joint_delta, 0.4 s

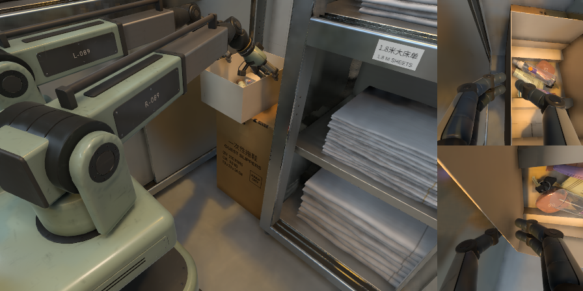R joints -22 88 238 -36 -63 -53, 805 -5 674, 59 -32 -74, 18 95 -27, 16, tips 0 -17 146, 12 16 146, -12 16 146. L joints 7 89 175 13 -53 77, 790 217 681, 61 -11 -78, -6 -99 9, 15, tips 0 17 145, 12 -15 146, -12 -15 146. Torso joints 370. Camera -1 -551 1133, 54 55 -64, 71 -70 0

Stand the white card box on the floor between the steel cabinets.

R508502526523473483501t500500500i500500500m500500500 L501497536503460493501t500500501i500500499m500499500
